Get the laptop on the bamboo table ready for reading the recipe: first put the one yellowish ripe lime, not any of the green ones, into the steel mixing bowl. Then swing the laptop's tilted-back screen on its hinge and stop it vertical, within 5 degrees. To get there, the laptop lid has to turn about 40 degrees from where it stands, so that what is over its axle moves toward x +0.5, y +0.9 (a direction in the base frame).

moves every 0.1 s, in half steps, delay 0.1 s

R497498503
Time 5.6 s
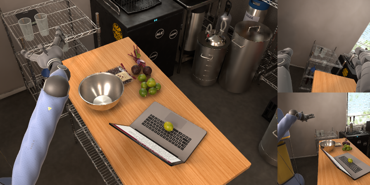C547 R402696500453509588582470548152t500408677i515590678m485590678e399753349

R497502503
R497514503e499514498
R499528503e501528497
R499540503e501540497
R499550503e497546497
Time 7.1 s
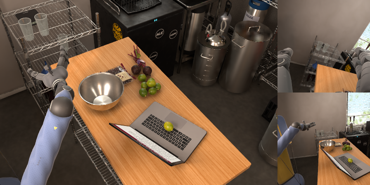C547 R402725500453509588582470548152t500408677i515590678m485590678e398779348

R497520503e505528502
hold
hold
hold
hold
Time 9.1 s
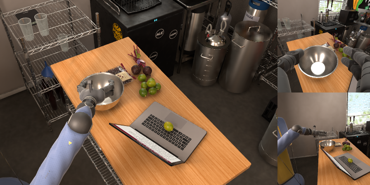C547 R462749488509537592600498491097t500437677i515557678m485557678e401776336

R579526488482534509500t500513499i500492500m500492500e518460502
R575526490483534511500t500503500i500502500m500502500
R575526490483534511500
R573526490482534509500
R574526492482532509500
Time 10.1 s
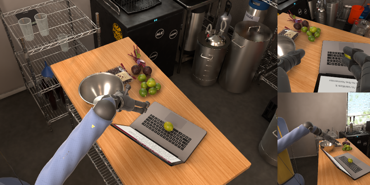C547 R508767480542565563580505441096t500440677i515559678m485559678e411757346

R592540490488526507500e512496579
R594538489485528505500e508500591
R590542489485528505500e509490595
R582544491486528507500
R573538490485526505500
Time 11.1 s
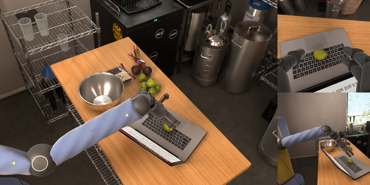C547 R548787472551581529552498414096t500440677i515559678m485559678e416742383

hold
hold
R497496503
hold
R497494503
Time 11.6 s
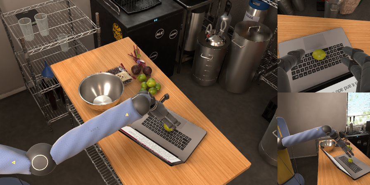C547 R548787472552581528551498414096t500440677i515559678m485559678e416742384

R496494506
hold
hold
R496500501i500499500m500499500
R494526506t500504500i500495500m500495500
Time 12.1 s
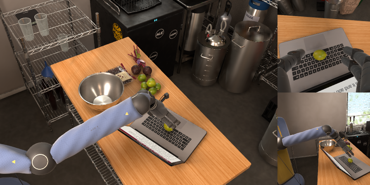C547 R548787473552581528551498414096t500440677i515559678m485559678e416741385

R494556513
R497578516i500495500m500495500
R502584516t500502500i500496500m500496500e493526522
R505576515500498500500t500502500
R509560512t500502500
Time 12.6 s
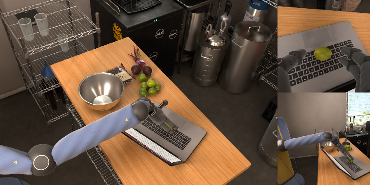C547 R548805477551581528551498414086t500444677i515553678m485553678e415748387

R507544508t500500499
R504530505t500504500i500496500m500496500
R501514502t500502500i500499500m500499500
hold
R497498499
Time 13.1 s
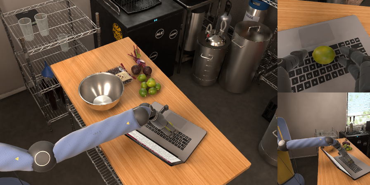C547 R550814478551581529552498414080t500447677i515550678m485550678e413750392

R497498499i500501500m500501500
Rt500504500i500496500m500496500
Rt500512500i500488500m500488500
Ri500488500m500488500
Rt500512500i500488500m500488500
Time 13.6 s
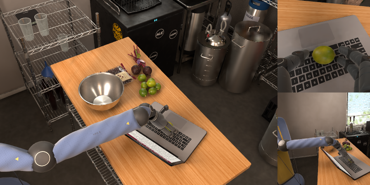C547 R551814478551581529552498414068t500454677i515544678m485544678e413750392

Rt500512500i500488500m500488500
Rt500512500i500488500m500488500
Rt500501500i500493500m500499500
Rt500505498i500498499m500496499
Rt500511496i500495497m500493497
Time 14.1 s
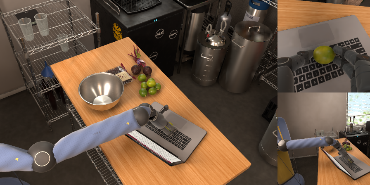C547 R550814478551581529552498414049t500462678i515533679m485535679e413750392

Rt500516495i500492497m500490497
R496494501t500514496
R492476503500496500500t500514497i500490498m500488498
R489456504497490499500
R483430506496484499500m500488497
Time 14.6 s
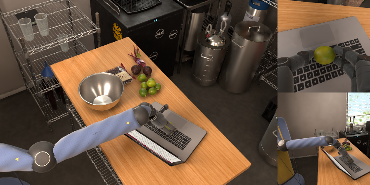C547 R550812478551581529553497415046t500465676i515533678m485535678e413750392

R476412509496480499500
R465400515496478499500e513444500
R455402523494476502500e510440503
R443406529494476502500e508450505
R432418535494474502500
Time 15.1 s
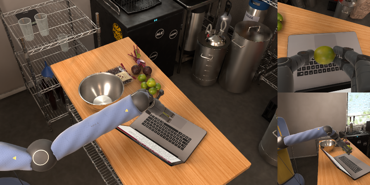C547 R542789482545582535568493427046t500465676i515533678m485534678e416740388

R424434538492470503500
R419450540492468501500
R412462545492466501500
R405472549492466503500e502480506
R400480553492470503500e505462492
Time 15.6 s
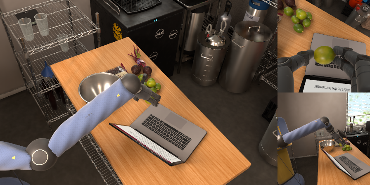C547 R520775493535584541585488449046t500465676i515533678m485534678e417737387

R401488549492474503500e506454483
R399492550492474503500e505452485
R400494551494472502500e507444489
R398494552495472504500e505434492
R399494550495474504500e504436499
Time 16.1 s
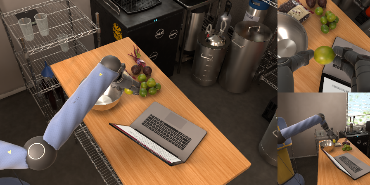C547 R494773506526587542595485472046t500465676i515533678m485534678e418726382

R399494550492472503500e501436508
R401500549492468503500e499456520
R410502545494470502500e497462522
R414508544494474502500e497466527
R423514539494480502500e497486522
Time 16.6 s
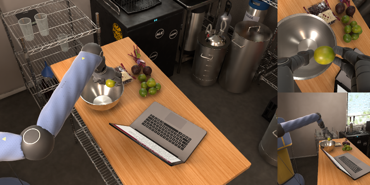C547 R469773518515590542599485497046t500465676i515533678m485534678e419712383

R432518535497486503500e499506520
R446524526499490503500e499516515
R460520519498492501500
R478512510498494501500
hold
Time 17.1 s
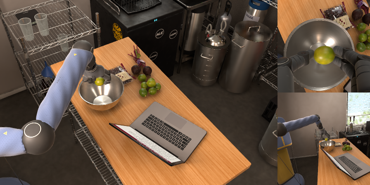C547 R455778526510591541599486508046t500465676i515533678m485534678e418711388

hold
hold
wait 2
R499498496
R498498494
hold
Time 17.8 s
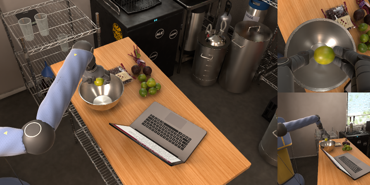C547 R455779526509591541599486509046t500465676i515533678m485534678e418712388

hold
hold
R501528502
R506560504
R508586504
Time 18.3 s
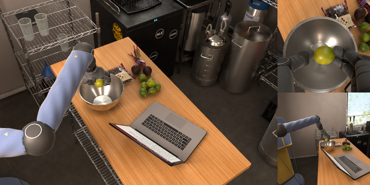C547 R455783526509591541599486509046t500465676i515533678m485534678e418713388

R506594504502502499500
R502592506e497558499
R501584504e497550503
R499568503e496540501
R499558503
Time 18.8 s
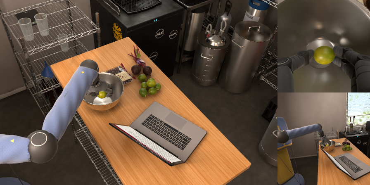C547 R457807527509591541599487508046t500465676i515533678m485534678e418728389

R498540501
R498528501
R498512501
hold
hold
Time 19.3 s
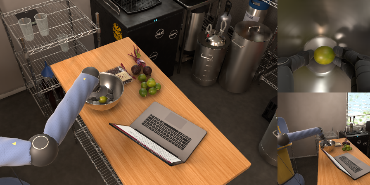C547 R457816527509591541599486508046t500465676i515533678m485534678e417734389

R497500499t500510498i500493499m500491498
R497502499t500503499i500498499m500497499
Rt500499500i500501500m500501500
Rt500498500i500502500m500502500
Rt500497500i500503500m500503500
Rt500496500i500504500m500504500
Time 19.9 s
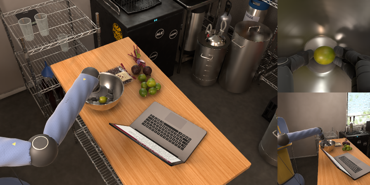C547 R457816527509591541599486508049t500464676i515535678m485536678e417734389

Rt500489500i500512500m500511500
Rt500491500i500510500m500509500
R498494501m500505500
R499470498499498498500i500502500m500501500
R498440494498494494500
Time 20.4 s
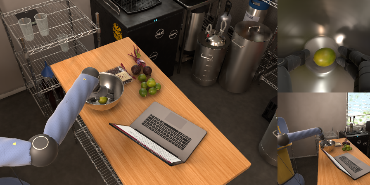C547 R457816527509591541599486508070t500453676i515546678m485546678e417733389

R497412491495490493500e506440500
R498396490495486491500e506422498
R502388487495486491500e505418496
R506390481495486491500e502426493
R514394467495486491500e501432478
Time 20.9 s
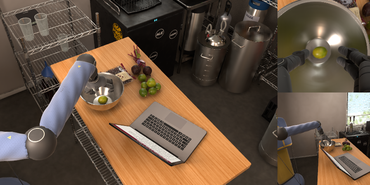C547 R457794525512591539596480518070t500453676i515546678m485546678e418718388

R518404455495486491500e500432470
R525414440494486489500e496408453
R534424428494484489500e493406445
R541440419494482489500e493436439
R544458411494482489500e494464432
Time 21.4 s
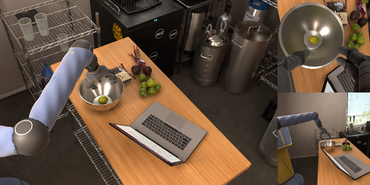C547 R464770511516592537590472532070t500453676i515546678m485546678e418695377

R547470406494484489500e494478425
R549476406497486491500e494482430
R549480406495486491500
R547480406495486491500
R549480408495488491500
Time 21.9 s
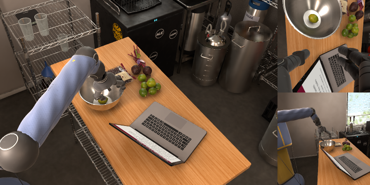C547 R477762486519592536581465546070t500453676i515546678m485546678e416688358

R549480408495488491500
R548482408494488489500e485482442
R551482405496486489500
R549482406496484489500
R549484408493484488500
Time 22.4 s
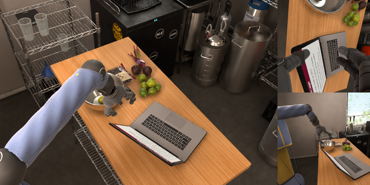C547 R491757460523591535571460557070t500453676i515546678m485546678e412684340

R549488408493484488500
R546494411495488491500e484492455
R541502419495492493500
R535506432496494495500
R528512447499494496500
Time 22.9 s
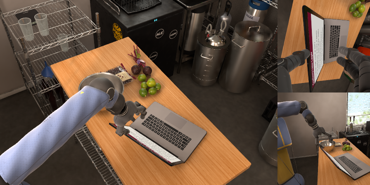C547 R504755435526590534559457568070t500453676i515546678m485546678e407681327

R522514460499494496500
R513510476
hold
hold
hold
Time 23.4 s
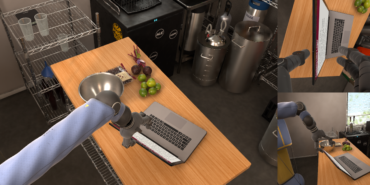C547 R510758425527590534556456570070t500453676i515546678m485546678e406683322

hold
hold
hold
R498498505499500498500
hold
R498498505
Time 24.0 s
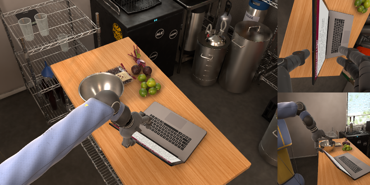C547 R510758426528590534556456571070t500453676i515546678m485546678e406683322

hold
hold
R499526503
R499556504
R501570504e511544502
R503564508e511538507
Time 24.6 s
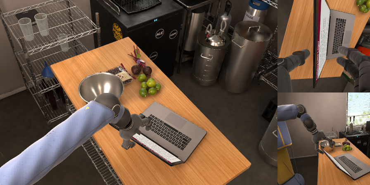C547 R510764426528590534556456571070t500453676i515546678m485546678e407687322

R508548516e512530517
R513530525
R519508529
R520494531
R520484533
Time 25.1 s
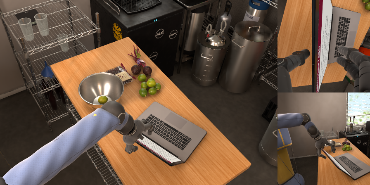C547 R513776430528590534556456571070t500453676i515546678m485546678e410693327

R520482531
R523478534
R526474537t500504500
R528470543t500505500
R529468545t500506500
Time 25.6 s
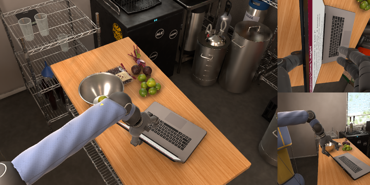C547 R520771437527590534556456571075t500449676i515546678m485546678e413691338

R532468548t500507500
R532470548t500508500e509484578
R533474550t500509500
R534476552
R533482550
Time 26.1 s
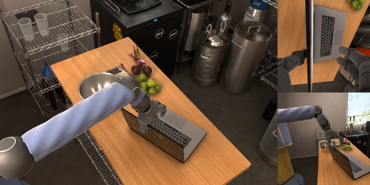C547 R528764449527590534556457571072t500451677i515546678m485546678e415686357

R532484546t500507499
R524488538
R517490528
R508494516
hold
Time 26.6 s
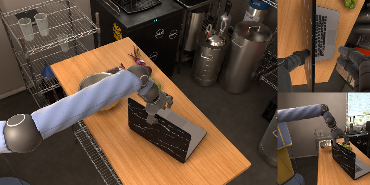C547 R536761459527590534556457571070t500453677i515546678m485546678e416686376

hold
R497496503
R496494501t500501500i500504500m500504500
R486476490500500500500t500490500i500512500m500512500
R474456475t500479500i500520500m500520500
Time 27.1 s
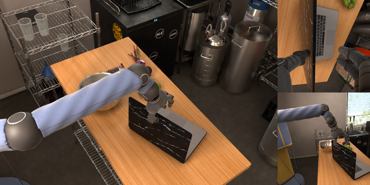C547 R537761459528590534556456571070t500454677i515546678m485546678e416686377

R467436463t500471500i500525500m500525500
R465424462t500471500i500527500m500525500
R469418467t500475500i500521501m500525500e485452469
R473420474t500484500
R477430478t500492500i500510500m500510500
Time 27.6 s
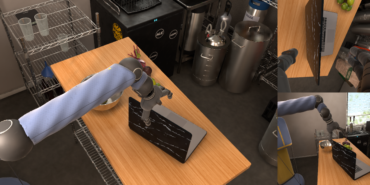C547 R530745451529590534556456570141t500417677i515581678m485581679e413676362

R481442482t500496500m500503500
R484452486
R487462488
R492480495
hold
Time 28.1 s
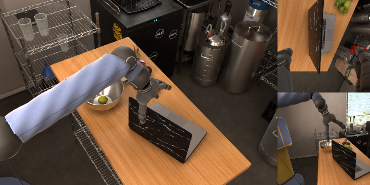C547 R525730445528590534556456570152t500408677i515591678m485591678e410667357

hold
hold
hold
hold
hold
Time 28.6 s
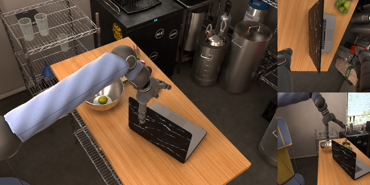C547 R525729445528590534556456571152t500408677i515591678m485591678e410667357

hold
R497498503
hold
hold
hold
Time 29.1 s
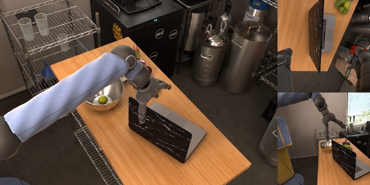C547 R525729445528590534556456571152t500408677i515591678m485591678e410667357

done
